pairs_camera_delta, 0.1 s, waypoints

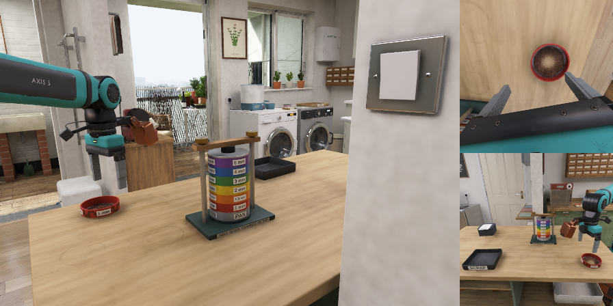R -319 70 788, 3 97 23, -79 -12 60, 110. Base. Camera 342, -2 -97 -23

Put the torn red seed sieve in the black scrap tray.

position x=-36 y=+31 z=+20 rotation rx=-0.3 ry=-23.5 rz=-5.3
